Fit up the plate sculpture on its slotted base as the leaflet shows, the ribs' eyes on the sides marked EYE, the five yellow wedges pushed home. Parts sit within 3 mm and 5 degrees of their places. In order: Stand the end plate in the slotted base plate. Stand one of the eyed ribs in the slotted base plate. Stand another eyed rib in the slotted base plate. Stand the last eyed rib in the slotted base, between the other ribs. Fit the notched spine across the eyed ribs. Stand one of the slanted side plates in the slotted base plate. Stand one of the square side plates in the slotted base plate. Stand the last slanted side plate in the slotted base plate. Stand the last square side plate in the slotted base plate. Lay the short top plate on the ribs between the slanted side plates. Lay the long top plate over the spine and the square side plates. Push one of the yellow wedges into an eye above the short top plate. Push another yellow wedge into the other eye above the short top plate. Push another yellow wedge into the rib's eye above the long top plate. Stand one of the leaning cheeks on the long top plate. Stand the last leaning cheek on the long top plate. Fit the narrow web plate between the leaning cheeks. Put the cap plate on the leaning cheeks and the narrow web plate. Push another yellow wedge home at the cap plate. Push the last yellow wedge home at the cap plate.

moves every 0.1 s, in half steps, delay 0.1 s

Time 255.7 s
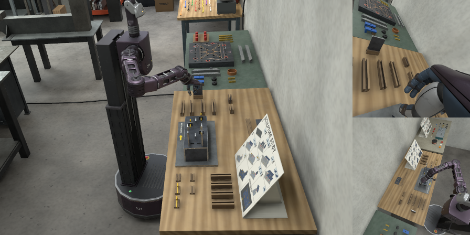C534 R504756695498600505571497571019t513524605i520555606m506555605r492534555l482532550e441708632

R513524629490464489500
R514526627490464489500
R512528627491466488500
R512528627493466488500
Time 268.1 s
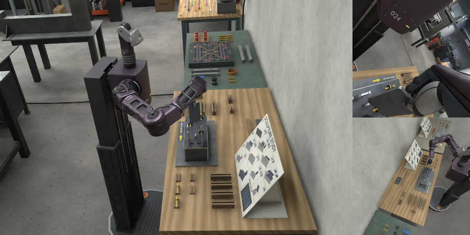C534 R503728613520596517452494587000t512532604i520545606m505545605r492533551l483532545e465700539

hold
hold
R499498503500502500500
hold
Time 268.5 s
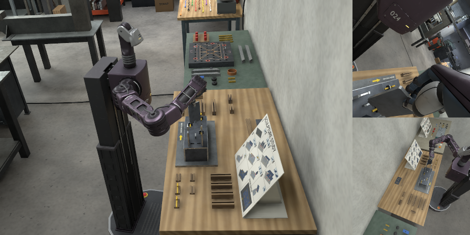C534 R503728613520596517452494588000t512532604i520545606m505545605r492533551l483532545e465700539

R498502501498500501500
R496510499497500503500
R497520499498502505500
R498530501
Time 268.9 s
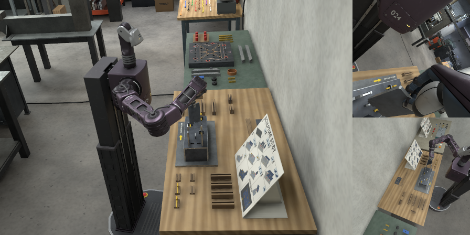C534 R503730612518597516453494588000t512532604i520545606m505545605r492533551l483532545e465701539

R498536501
R497542503e494516496
R497544503e497516499
R499546503e495518498
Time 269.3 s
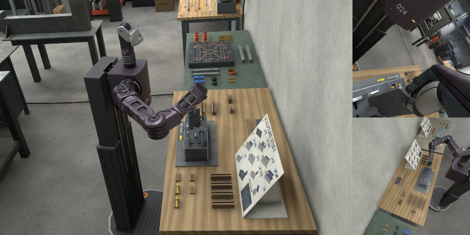C534 R502739612518597516453494588000t512532604i520545606m505545605r492533551l483532545e464705538

R499546503e497518499
R499546503
R497546503
R497544503
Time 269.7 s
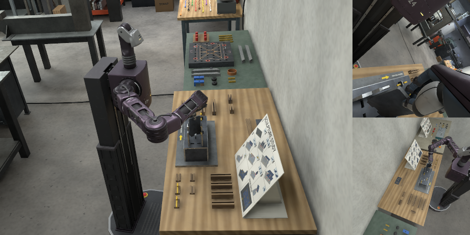C534 R503749612518597516453494588000t512532604i520545606m505545605r492533551l483532545e464709538

R498542501
R498540501
R499534503
R499526503
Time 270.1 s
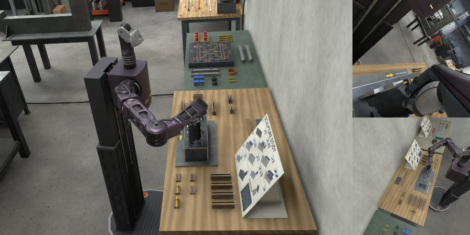C534 R502758612517597516453494588000t512532604i520545606m505545605r492533551l483532545e463713538

R499514503
R499506503
hold
hold
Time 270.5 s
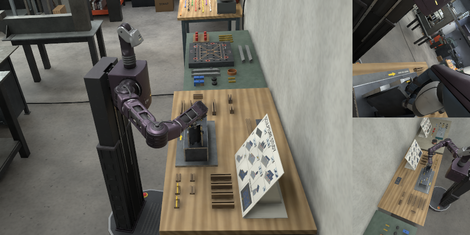C534 R503760612518597516453494588000t512532604i520545606m505545605r492533551l483532545e463715538

R497496503
hold
R499496503500510500500
R499498504500522500500
